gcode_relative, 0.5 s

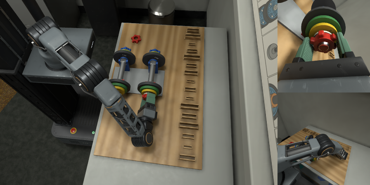R 501 -154 95, 4 100 0, 41 -1 91, 57. Base. Camera 575 -585 1006, -12 45 -89, 99 12 -7

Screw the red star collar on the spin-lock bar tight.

G91 G1 X-0.2 Y1.0 Z0.7 A3.4 B57.7 C1.6 S47.3
